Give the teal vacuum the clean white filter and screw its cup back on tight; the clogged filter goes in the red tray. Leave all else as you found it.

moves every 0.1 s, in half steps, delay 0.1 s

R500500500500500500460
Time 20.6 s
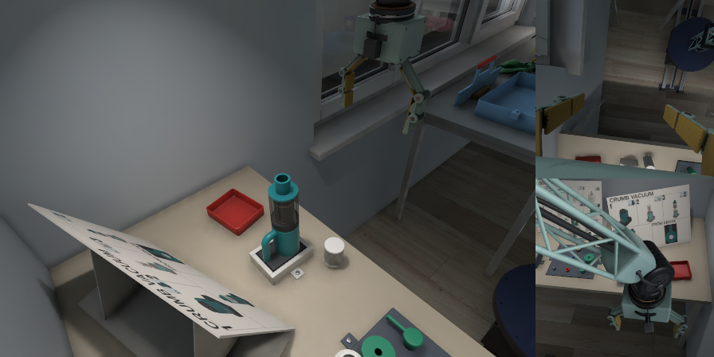C539 R561607434500600500562500421176e636434409

R494496494500510500460
R485490483500528500460
R472480466500546500460
R456472449500560500460
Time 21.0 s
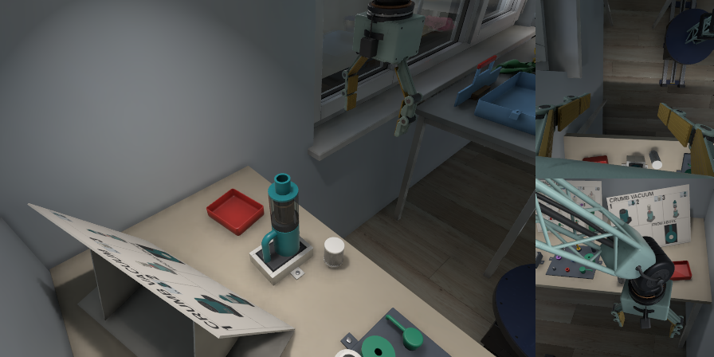C539 R559605432500600500550500414149e635434408

R446464438500568500460
R439460432500570500473
R437458428500570500500
R437458426498570500500
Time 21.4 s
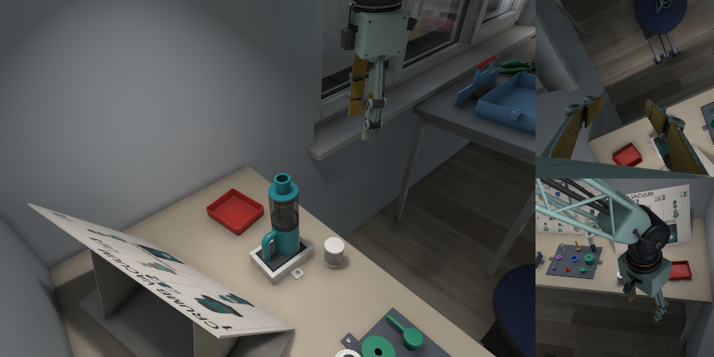C539 R547597418500600501502501400100e633434399

R437460426498570502500
R435460426498570502500
R435462426498570502500
R433466424498570502500
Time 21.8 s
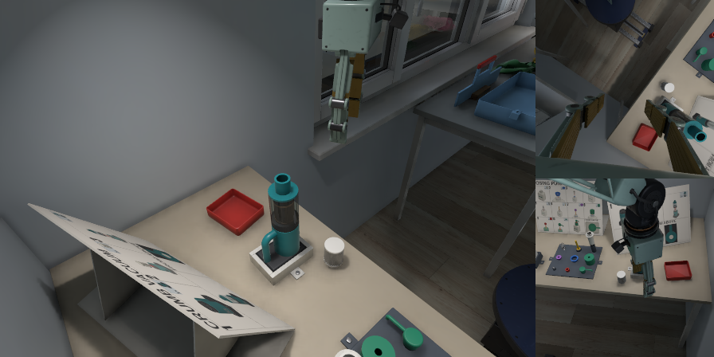C539 R534588402501600501452501413100e630435390

R435470424498570502500
R432476422498570502500
R430482423498570502500
R430486421498570502500
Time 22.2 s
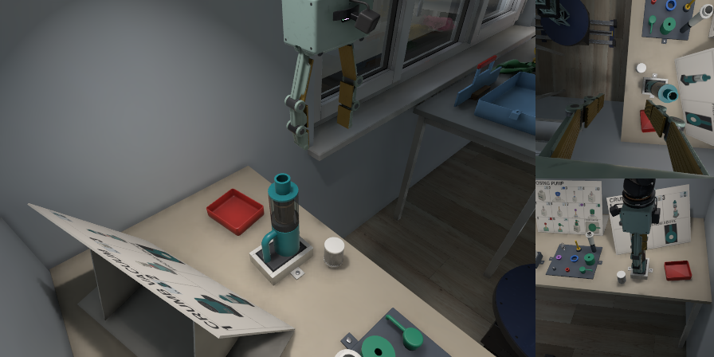C539 R520582386501600501414501449100e623440381

R432496422498570502500
R433506424498572504500
R441516436498574504500
R454524449498576504500
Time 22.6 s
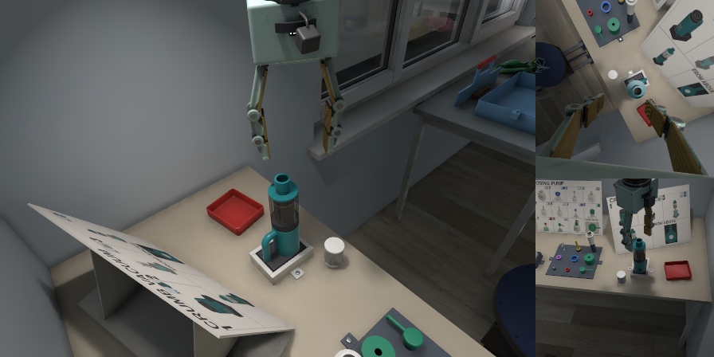C539 R506581370501600501400501500100e614449373

R468528466498568504500
R483526483498554504500
R494518496498534502500
R500508502498514502500
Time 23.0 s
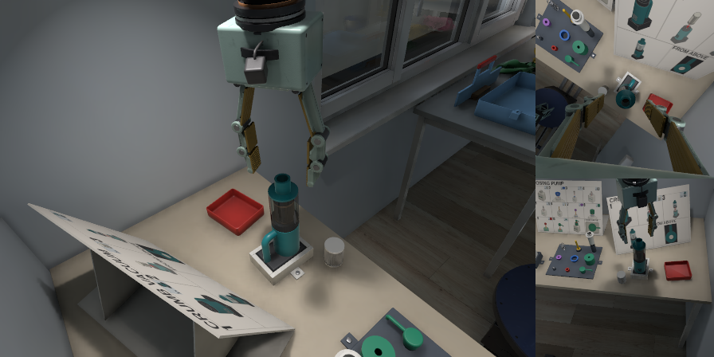C539 R500587364501600501410501545100e608457368

R500502500
R500500500498500502500
hold
hold
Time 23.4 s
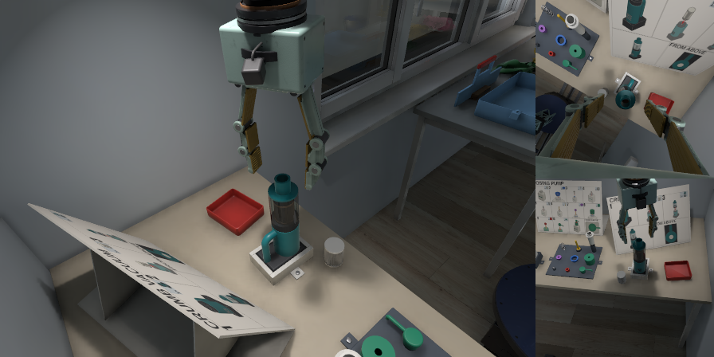C539 R500587364500600500412500548100e608457369

hold
R500512504500500500480
R500530506
R498554506
R500566504
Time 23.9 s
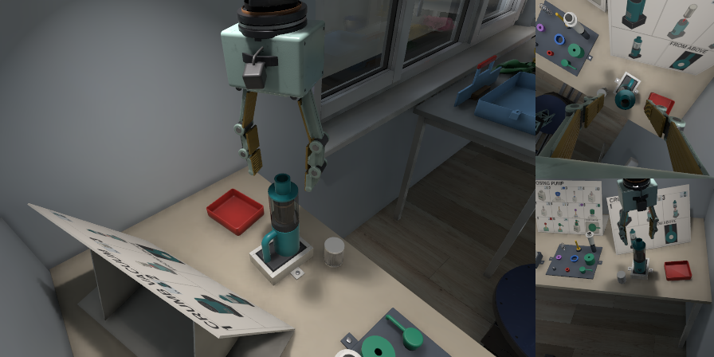C539 R500590364500600500412500548100e608458369

R498564502
R500550500
R500532498
R502520500
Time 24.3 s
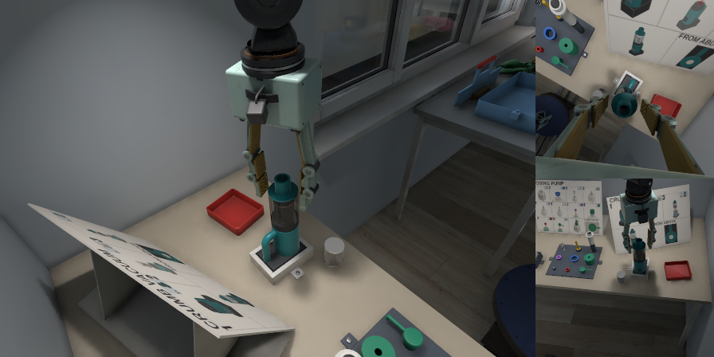C539 R500603365501600500412501548080e604463369

R500510500
hold
hold
hold
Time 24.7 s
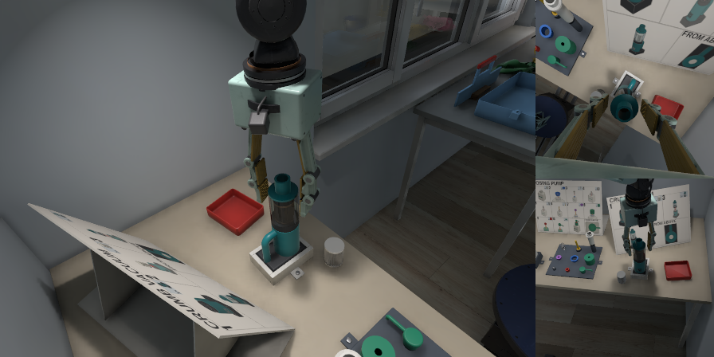C539 R500606365500600500412500548080e603464369

hold
R500500500500500500465
hold
hold
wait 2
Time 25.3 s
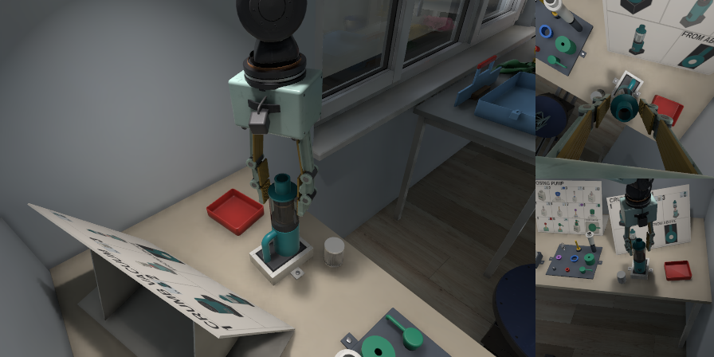C539 R500605365500600500412500548063e603464369

hold
R500500500500496500500
R500500500500482500500
R500500500500462500500
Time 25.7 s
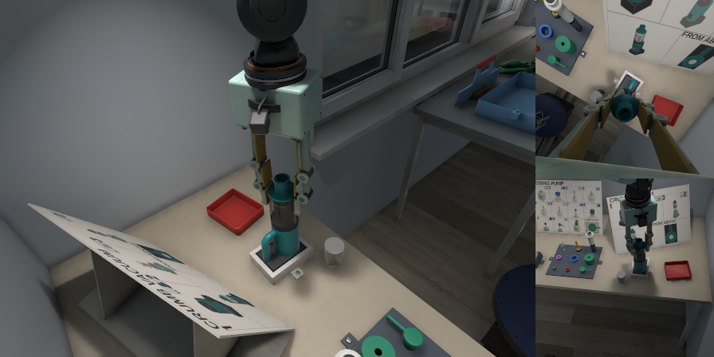C539 R500605365500600500412500547056e603464369

R500500500500440500500
R500500500500424500500
R500500500500418500500
R500500500500418500500
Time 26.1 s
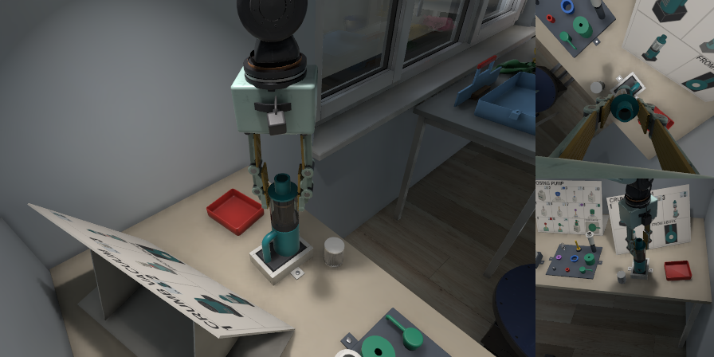C539 R500605365500600500400500509056e603464369

R500500500500420500500
R500500500500420500500
R500500500500420500500
R502500500500420500500
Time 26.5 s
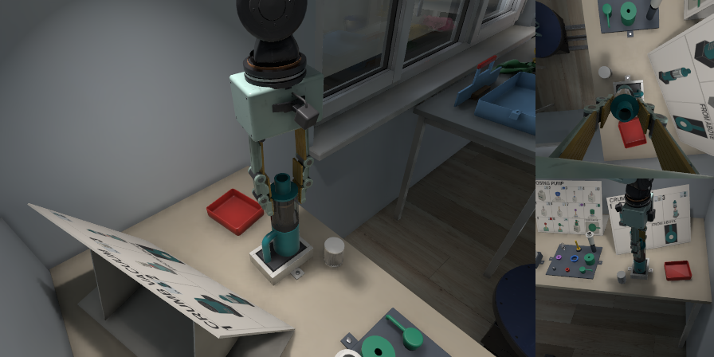C539 R500605365500600500413500451056e603464369

R502500500500420500500
R500500500500418500500
R500500500500418500500
R500500500500420500500
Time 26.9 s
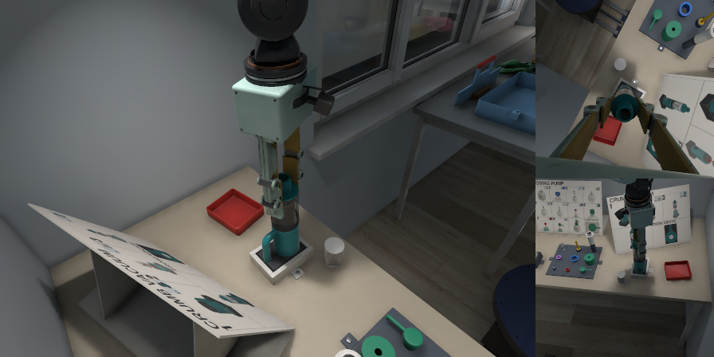C539 R500605365500600500456500410056e603464369

R502500500500420500500
R500500500500420500500
R500500500500420500500
R500500500500420500500
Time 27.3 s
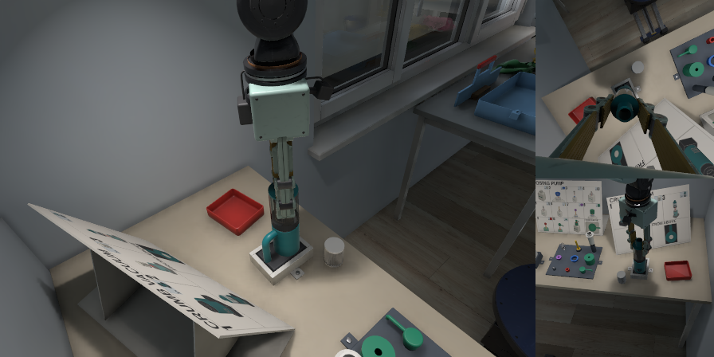C539 R500605365500600500515500401056e603464369

R500500500500418500500
R500500500500420500500
R500500500500420500500
R500500500500420500500
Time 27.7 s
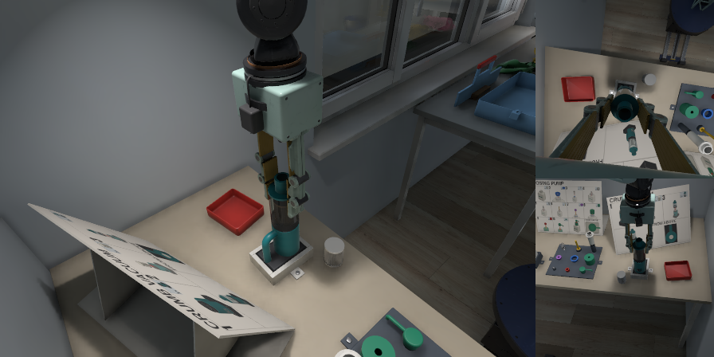C539 R500605365500600500568500427056e603464369

R500498500500420500500
R500498502500420500500
R500498502500418500500
R500498502500420500500
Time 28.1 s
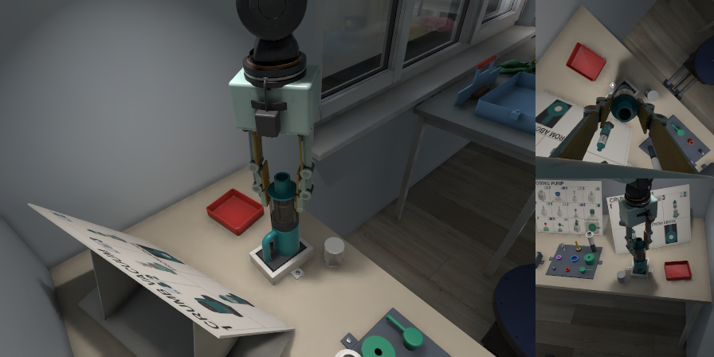C539 R500605365500600500598500478056e603464369

R500500500500420500500
R500500500500418500500
R500500500500418500500
R500498500500420500500
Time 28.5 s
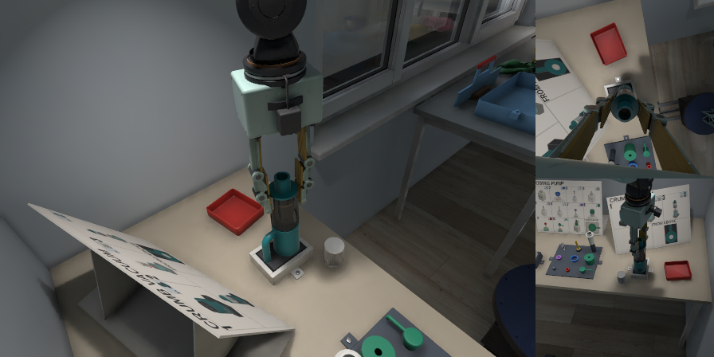C539 R500605365500600500593500538056e603464369

R500498500500420500500
R500498500500420500500
R500498500500424500500
R500498500500438500500
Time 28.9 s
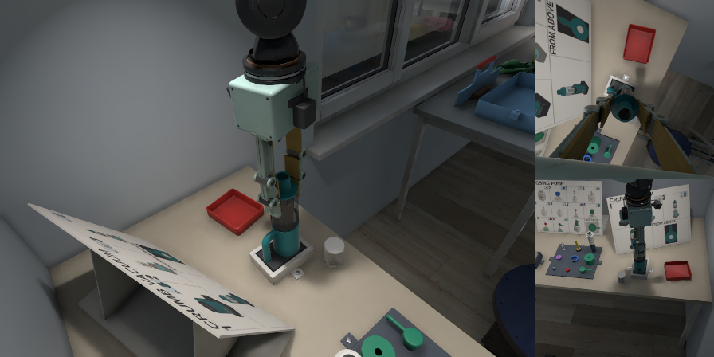C539 R500605365500600500555500583056e603464369

R500500500500456500500
R500500500500476500500
hold
hold
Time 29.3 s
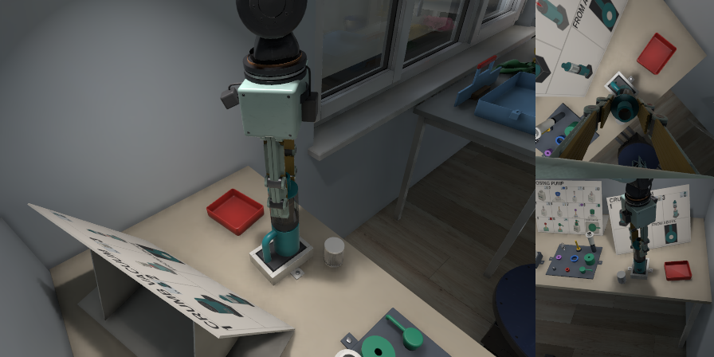C539 R500604365500600500523500597056e603463369

R500500500500502500512
hold
hold
hold
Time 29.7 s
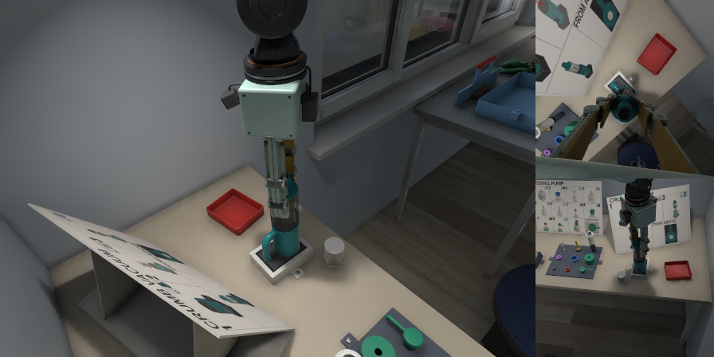C539 R500604365500600500524500597062e603463369

hold
R500500500500512500500
R500500500500530500500
R500500500500552500500
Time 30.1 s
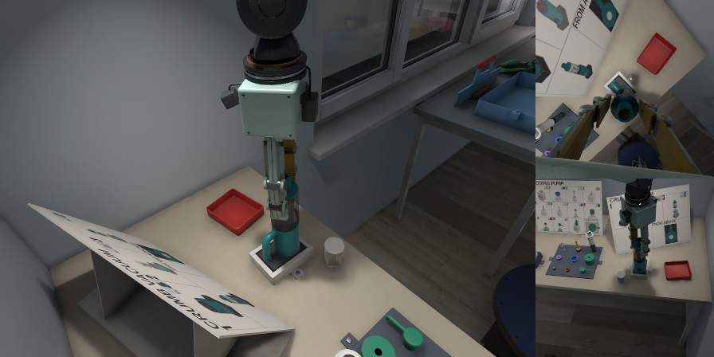C539 R500604365500600500527500596069e603463369

R500500500500570500500
R500500500500580500500
R500500500500584500500
R500500500500584500500
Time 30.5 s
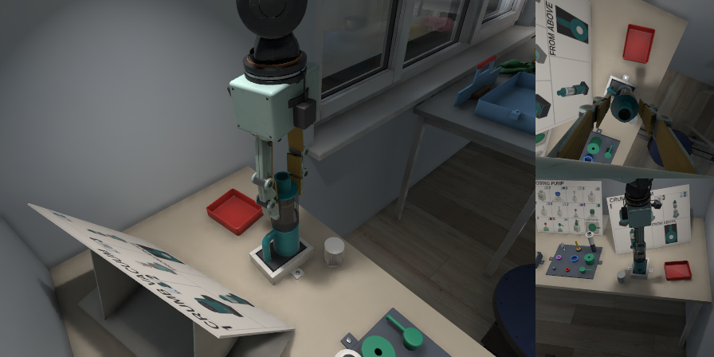C539 R500604365500600500568500573069e603463369

R500500500500584500500
R500500500500582500500
R500500500500582500500
R500500500500582500500
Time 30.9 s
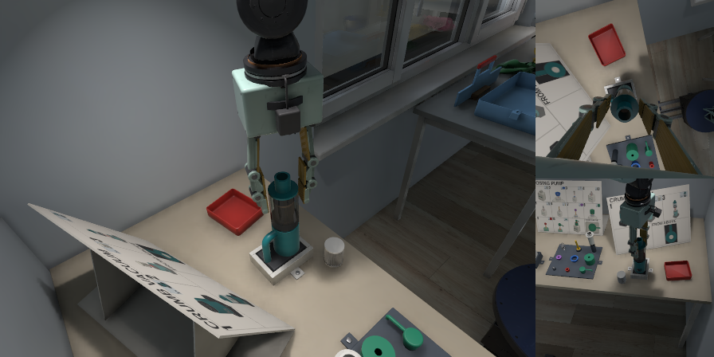C539 R500604365500600500598500520069e603463369

R500500500500584500500
R500500500500584500500
R500500500500582500500
R500500500500582500500
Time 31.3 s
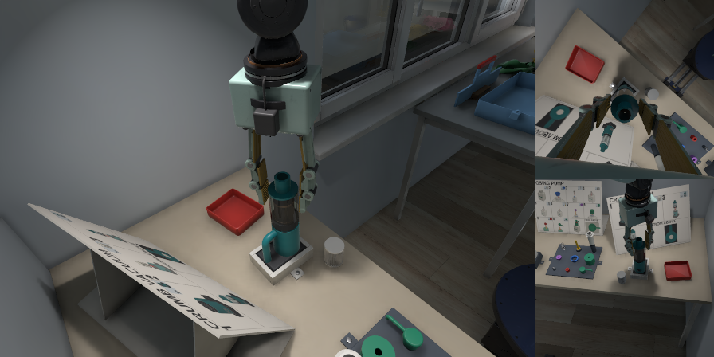C539 R500604365500600500591500459069e604463369

R500500500500584500500
R500500500500584500500
R500500500500582500500
R500500500500582500500
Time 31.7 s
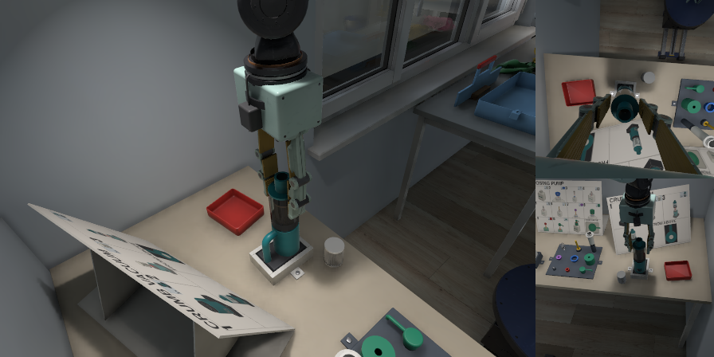C539 R500604365500600500550500413069e604463369

R500500500500584500500
R500500500500584500500
R500500500500582500500
R500500500500582500500
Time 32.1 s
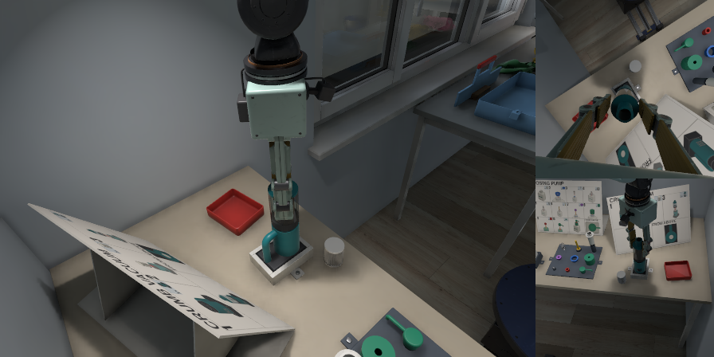C539 R500604365500600500490500401069e604463369

R500500500498582500500
R500500500498582500500
R500498500500584500500
R500500500500584500500
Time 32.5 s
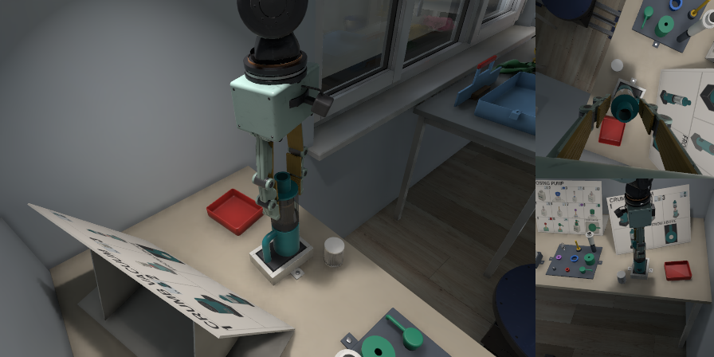C539 R500604365500600500434500425069e603463369

R500500500500582500500
R500500500500582500500
R500500500500582500500
R500500500500584500500
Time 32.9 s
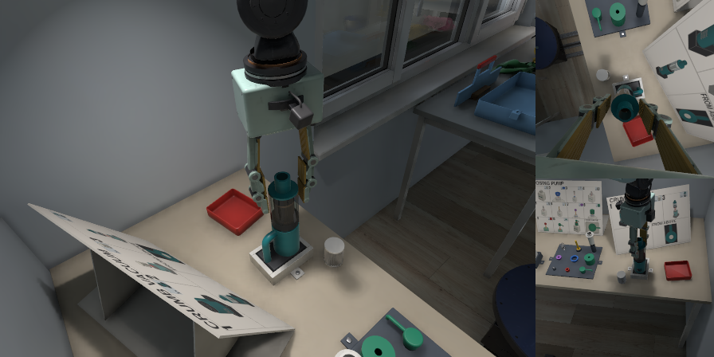C539 R500604365500600500403500477069e603463369

R500500500500584500500
R500500500500570500500
R500500500500552500500
R500500500500532500500
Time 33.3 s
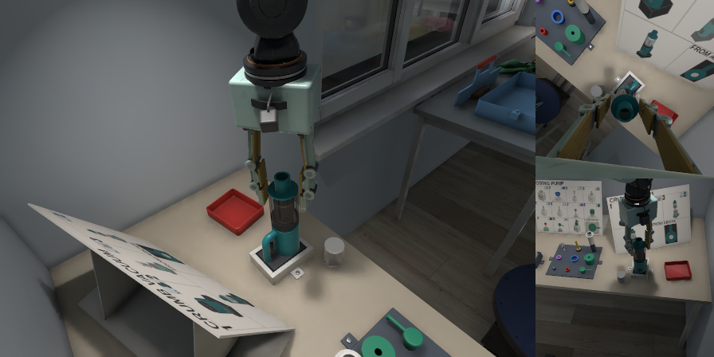C539 R500604365500600500406500535069e603463369

hold
hold
R500500500500498500476
hold
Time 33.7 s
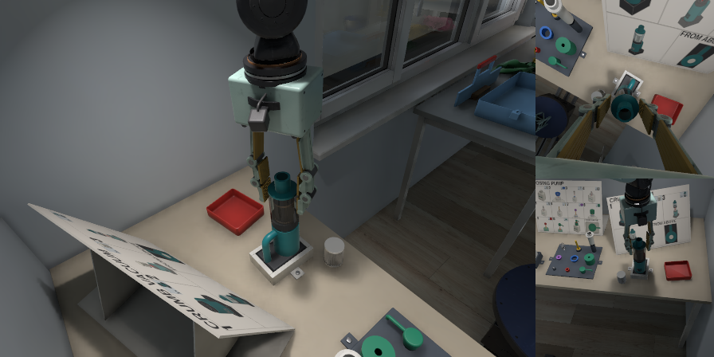C539 R500604365500600500413500549069e603463369

hold
hold
hold
hold
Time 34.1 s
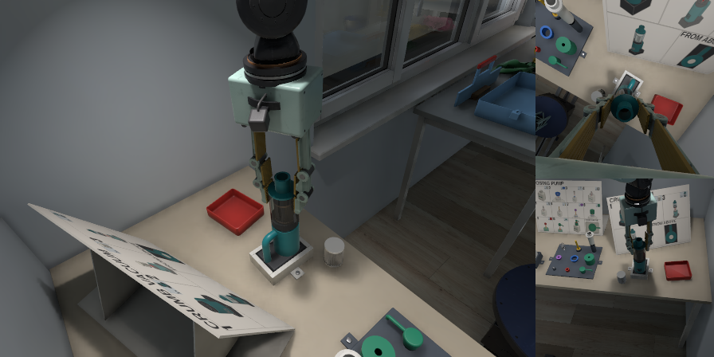C539 R500604365500600500412500548056e603463369

hold
R500500500500488500500
R500500500500470500500
R500500500500448500500
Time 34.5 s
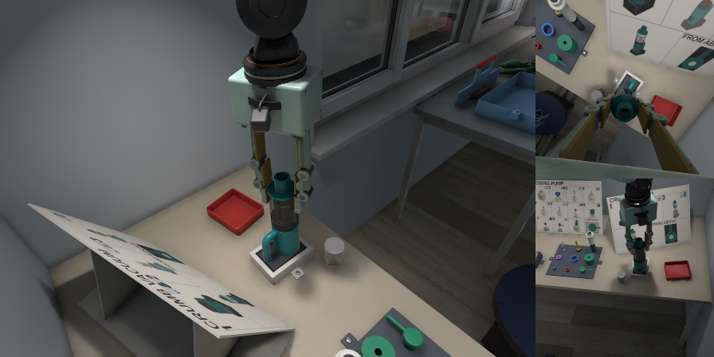C539 R500604365500600500409500543056e603463369

R500500500500430500500
R500500500500420500500
R500500500500416500500
R500500500500416500500
